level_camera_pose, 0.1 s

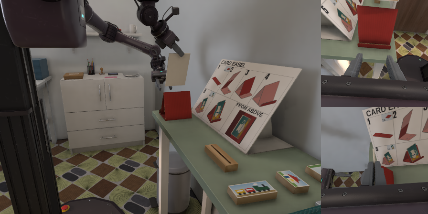R 85 32 851, 64 65 41, 34 25 -91, 3. L 28 222 1046, 24 53 -81, -96 0 -28, 50. Base. Camera 328, 0 30 95, 100 -1 0
R521508463564565541534525409003 L507555512524553419404500472050 B500500500

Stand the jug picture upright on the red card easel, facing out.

R520518466566564541528530409000
